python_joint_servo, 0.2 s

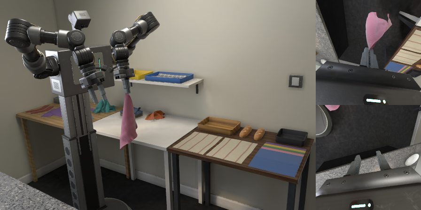R joints 128 31 -119 107 -61 11 59, 577 -211 1312, 32 10 -94, 90 29 34, 46. L joints 124 7 -105 117 -66 10 30, 466 28 1285, 26 -8 -96, -15 98 -12, 2. Torso joints 940. Base. Camera 1674 -862 1645, -71 65 -29, 69 73 -6
right.servo_j([2.232, 0.534, -2.080, 1.874, -1.068, 0.198, 1.028])
right.gripper.move(0.046)
left.servo_j([2.160, 0.126, -1.827, 2.036, -1.157, 0.167, 0.519])
left.gripper.move(0.002)
torso.move(0.940)
base.move(0.000, 0.000, 0.000)

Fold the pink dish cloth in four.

right.servo_j([2.232, 0.532, -2.080, 1.873, -1.069, 0.198, 1.029])
left.servo_j([2.160, 0.128, -1.827, 2.038, -1.156, 0.166, 0.518])
left.gripper.move(0.000)
base.move(0.000, 0.000, 0.005)
